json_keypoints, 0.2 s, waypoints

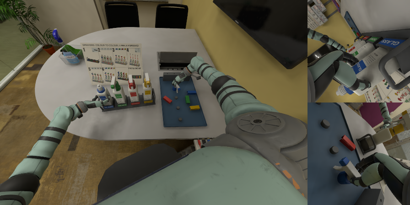R 527 -427 65, 20 0 -98, -3 100 0, 15, tips 13 25 105, 20 53 106, 5 53 106. L 568 88 126, 83 -50 -25, 52 86 0, 50, tips 12 -9 104, 17 -71 105, 2 -71 105. Base. Head -24 53. Camera 103 -31 649, 49 -24 -84, -40 -92 3
{"right": {"points": [502.8, -427.5, 182.1, 527.5, -444.6, 64.6, 526.5, -409.5, 64.6], "thumb": [12.5, 25.2, 105.1], "index": [20.2, 52.9, 105.9], "middle": [5.1, 53.0, 106.2]}, "left": {"points": [468.8, 148.1, 155.7, 586.5, 118.0, 126.4, 550.4, 58.2, 126.2], "thumb": [12.4, -8.7, 104.4], "index": [16.7, -71.2, 105.1], "middle": [2.2, -71.1, 104.8]}, "base": [0.0, 0.0, 0.000], "head": [-0.414, 0.918]}

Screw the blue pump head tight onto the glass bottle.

{"right": {"points": [503.0, -427.5, 181.9, 527.4, -437.3, 64.3, 526.9, -417.3, 64.3], "thumb": [13.5, 35.5, 102.0], "index": [19.1, 49.8, 104.2], "middle": [5.0, 49.4, 103.6]}, "left": {"points": [468.9, 148.1, 153.9, 582.7, 111.4, 124.1, 553.9, 64.1, 124.1], "thumb": [18.6, -45.9, 93.3], "index": [17.0, -46.4, 100.3], "middle": [3.6, -58.5, 102.3]}, "base": [0.1, -0.1, 0.000]}
